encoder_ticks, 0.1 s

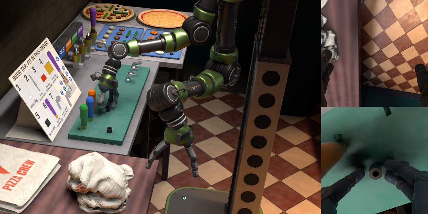R joints -28 11 75 30 -58 128, 502 54 19, 0 0 -100, -35 -94 0, 30, tips 0 -24 145, 12 23 146, -12 23 146. L joints 60 -12 115 -36 -110 -66, 183 516 102, 10 17 -98, -100 -1 -10, 126, tips 0 75 145, 12 -74 147, -12 -74 147. Torso joints 749. Base. Camera 107 1697 994, 9 -86 -50, -99 -14 6
1732,2172,2899,2393,1393,3502,30,0,-24,145,12,23,146,-12,23,146,2727,1906,3354,1639,793,1300,126,0,75,145,12,-74,147,-12,-74,147,749,0,0,2048

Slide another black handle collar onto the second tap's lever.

1732,2171,2899,2393,1394,3502,26,0,-20,145,12,18,146,-12,19,146,2727,1906,3354,1639,793,1300,126,0,75,145,12,-74,147,-12,-74,147,749,0,0,2048
